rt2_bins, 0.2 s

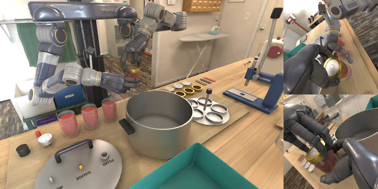R 425 24 166, -25 90 -34, 96 27 0, 77, tips 15 1 125, 24 92 125, 7 92 125, -10 40 66, -22 39 59. L 423 33 223, 0 1 -100, -18 98 1, 57, tips 15 -10 124, 24 -82 125, 6 -82 125, -10 -43 56, -22 -42 51. Base. Camera 966 -279 450, -72 48 -50, 55 83 0

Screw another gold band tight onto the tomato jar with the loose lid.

0 126 135 125 128 128 128 109 128 132 128 128 123 128 128 123 128 128 128 128 128 128 128 128 128 128 128 128 128 143 128 128 128 128 128 128 128 128 128 128 128 128 128 128 128 128 128 128
